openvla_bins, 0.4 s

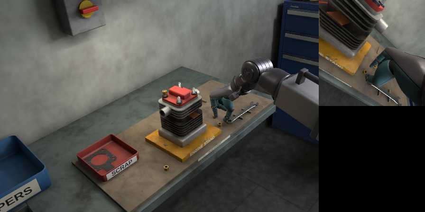R 207 34 1061, 9 84 54, -69 -34 64, 7, tips 15 29 122, 15 66 123, 6 36 86, -8 32 79, -18 32 70. Base. Camera 658, -11 -85 -52

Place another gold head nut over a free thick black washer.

129 146 138 128 125 126 22 128 128 128 128 128 128 128 128 128 128 128 128 128 128 128 128 128 128
